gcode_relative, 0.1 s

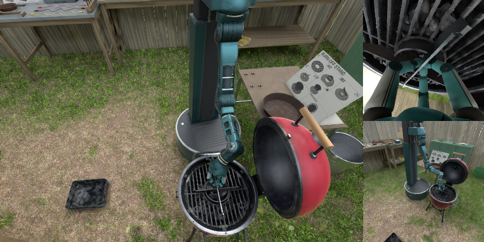R 541 -161 476, 34 -8 -94, 17 98 -3, 0, tips 0 -13 152, 5 3 151, -5 3 150. Base. Camera 873 -421 1465, -62 14 -77, 25 97 -2

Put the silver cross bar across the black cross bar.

G91 G1 X0.0 Y0.0 Z-0.4
M100 (thumb) 0.0 -11.5 6.5
M100 (index) 12.5 7.5 10.5
M100 (middle) -11.5 6.5 8.9
